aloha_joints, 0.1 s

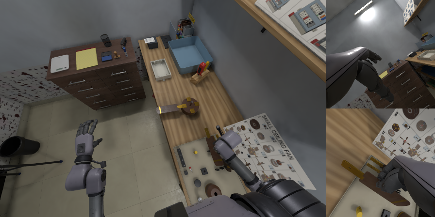R joints -39 29 128 10 -94 112, 188 -385 133, -2 40 -92, -11 -91 -40, 0, tips 14 40 124, 21 52 126, 5 52 125, -12 42 56, -28 39 52. L joints -25 17 131 12 -23 4, 448 280 328, 70 -12 -71, -70 12 -71, 96, tips 15 12 123, 26 -105 124, 5 -106 125, -16 -106 122, -40 -102 103. Torso joints 625. Base. Head -18 66. Camera 217 -18 915, 39 -13 -91, -31 -95 0
[-0.432, 0.296, 2.294, 0.211, -0.405, 0.066, 1.00, 0.015, 0.012, 0.123, 0.026, -0.105, 0.124, 0.005, -0.106, 0.125, -0.016, -0.106, 0.122, -0.040, -0.102, 0.103, -0.681, 0.498, 2.234, 0.183, -1.638, 1.957, 0.00, 0.014, 0.040, 0.124, 0.021, 0.052, 0.126, 0.005, 0.052, 0.125, -0.012, 0.042, 0.056, -0.028, 0.039, 0.052, 0.625, 0.000, 0.000, 0.000, -0.314, 1.152]

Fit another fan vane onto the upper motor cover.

[-0.432, 0.297, 2.294, 0.210, -0.404, 0.069, 1.00, 0.015, 0.012, 0.123, 0.026, -0.105, 0.124, 0.005, -0.106, 0.125, -0.016, -0.106, 0.122, -0.040, -0.102, 0.103, -0.640, 0.664, 2.208, 0.480, -1.589, 2.055, 0.00, 0.021, 0.077, 0.102, 0.019, 0.030, 0.115, 0.005, 0.034, 0.114, -0.012, 0.043, 0.056, -0.027, 0.039, 0.052, 0.625, 0.000, 0.000, 0.000, -0.312, 1.152]
